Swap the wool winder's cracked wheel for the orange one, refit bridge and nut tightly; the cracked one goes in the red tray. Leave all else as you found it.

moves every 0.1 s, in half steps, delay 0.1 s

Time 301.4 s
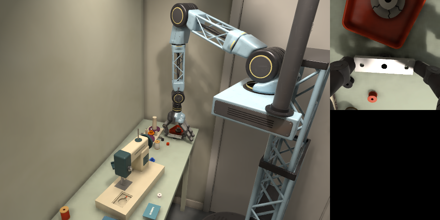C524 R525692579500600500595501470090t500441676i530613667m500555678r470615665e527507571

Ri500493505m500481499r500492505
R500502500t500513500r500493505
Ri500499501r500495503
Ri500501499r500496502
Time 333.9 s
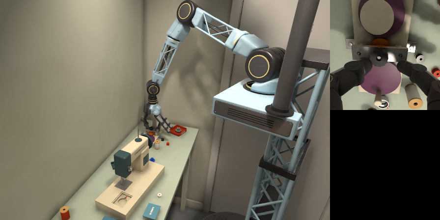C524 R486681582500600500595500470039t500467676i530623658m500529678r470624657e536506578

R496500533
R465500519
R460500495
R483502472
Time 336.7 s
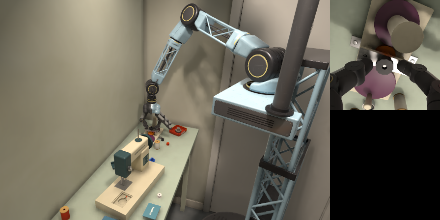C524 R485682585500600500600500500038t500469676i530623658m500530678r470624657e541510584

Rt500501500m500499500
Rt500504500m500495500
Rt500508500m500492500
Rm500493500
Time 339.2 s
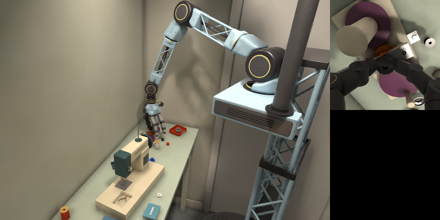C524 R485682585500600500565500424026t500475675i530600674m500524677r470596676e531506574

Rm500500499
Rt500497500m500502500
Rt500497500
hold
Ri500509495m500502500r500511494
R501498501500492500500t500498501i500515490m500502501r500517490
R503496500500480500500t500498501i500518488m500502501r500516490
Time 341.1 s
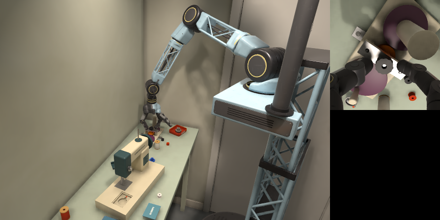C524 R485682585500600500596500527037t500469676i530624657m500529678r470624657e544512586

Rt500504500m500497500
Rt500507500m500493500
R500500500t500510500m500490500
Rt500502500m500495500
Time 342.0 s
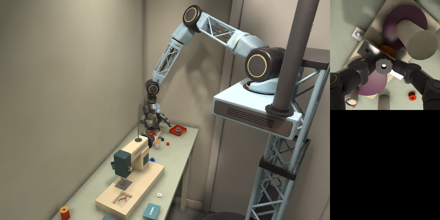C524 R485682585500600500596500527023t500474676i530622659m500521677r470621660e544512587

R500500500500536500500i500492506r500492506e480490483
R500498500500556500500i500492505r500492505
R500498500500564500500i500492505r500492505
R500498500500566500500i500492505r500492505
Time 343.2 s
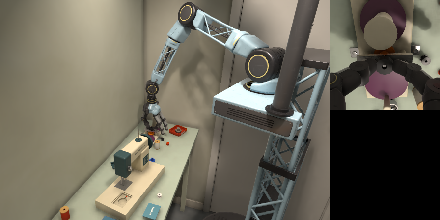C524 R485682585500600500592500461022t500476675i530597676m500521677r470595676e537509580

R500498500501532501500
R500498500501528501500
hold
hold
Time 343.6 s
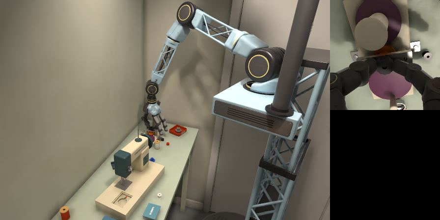C524 R485682585500600500585500448022t500476675i530596676m500521677r470595676e535508578

hold
hold
Rt500519493m500471488
Rt500499500m500499500
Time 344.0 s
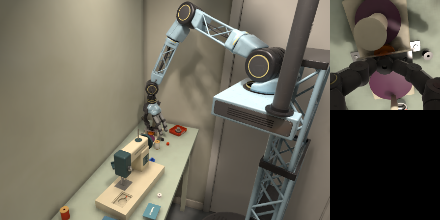C524 R485682585500600500585500448022t500476675i530596676m500521677r470595676e535508578

Rm500500501
Rm500500499
R500500500500502500500t500500499m500500499
Re494498494
Rt500496500i500502499m500504500r500502499
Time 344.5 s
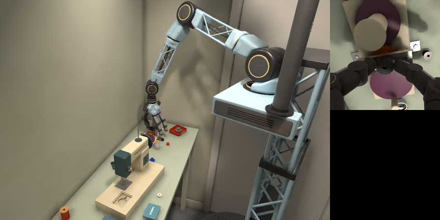C524 R485682585500600500585500447027t500473675i530596676m500524678r470595676e535508578

Rt500490500i500515492m500510500r500515492
Rt500489500i500519489m500512500r500519489
Rt500493500i500518489m500508500r500519488
Rt500497501i500514490m500503501r500515489
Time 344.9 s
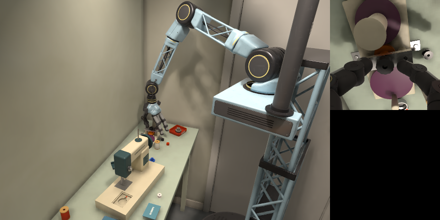C524 R485682585500600500585500447042t500466675i530607670m500532678r470607670e535507578

Ri500511491r500511491
R501492499r500507494
R501478499i500504496r500504497
R507460496501496501500i500505496r500502498
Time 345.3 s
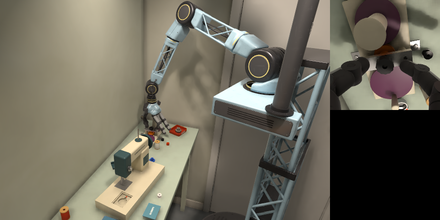C524 R485681585500600500585500447048t500463676i530621660m500534678r470622659e535507577

R514448489506488506500
R524444481510480510500i500504497
R529448473513472513500i500501499r500505496
R529460473513472513500r500505496
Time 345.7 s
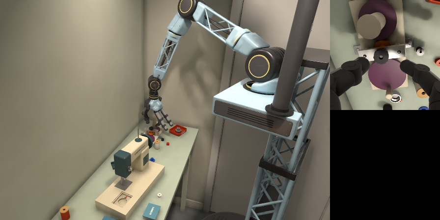C524 R488672583496600504588505453049t500463676i530625657m500535678r470620661e536496573

R524472479510478510500
R520480483509484506500
R517482486509486506500i500502498
R515482484509484506500e436486394
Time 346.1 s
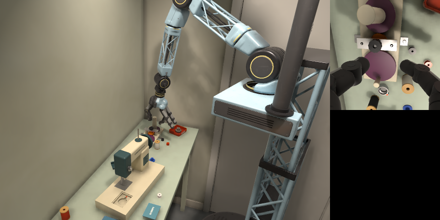C524 R493665579487599510594516470049t500463676i530623659m500535678r470624657e523484549

R517480483511484506500e441490397
R521478484511482506500i500503497
R524476484513482507500
R524476481514480508500
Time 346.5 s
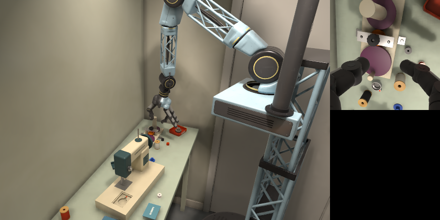C524 R496661576481597515596521481049t500463676i530622659m500535678r470625657e515482535

R525474477517478508500
R529470476520476508500
R534466474521474507500
R534464474521474507500
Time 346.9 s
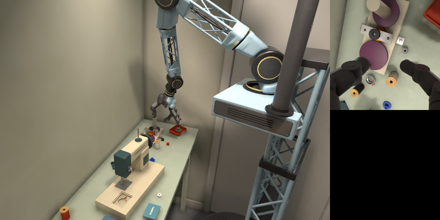C524 R501656572473594521596528498049t500463676i530622659m500535678r470625657e506484515

R528470477517482506500
R522478483510490504500
R513488490504496501500
hold
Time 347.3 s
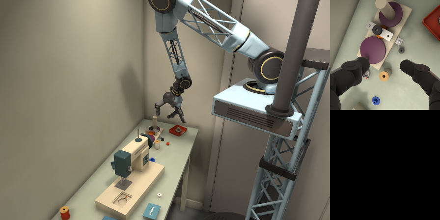C524 R506649568466590527594531515049t500463676i530622659m500535678r470625657e502485500

hold
hold
hold
hold
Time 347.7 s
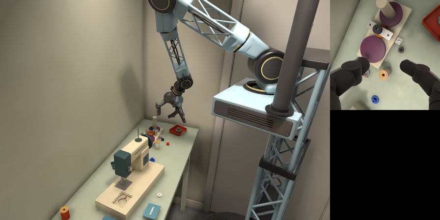C524 R507649568465590528594531516049t500463676i530622659m500535678r470625657e502485499

hold
hold
hold
hold
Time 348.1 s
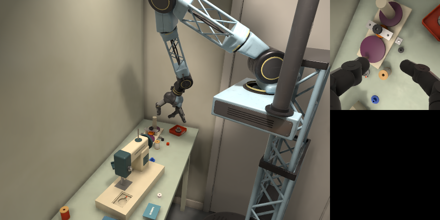C524 R507649568466590528594531516049t500463676i530622659m500535678r470625657e502485499

hold
hold
hold
hold
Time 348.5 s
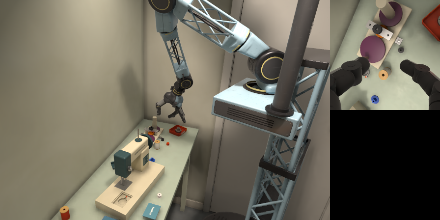C524 R507649568466590528594531516049t500463676i530622659m500535678r470625657e502485499

done
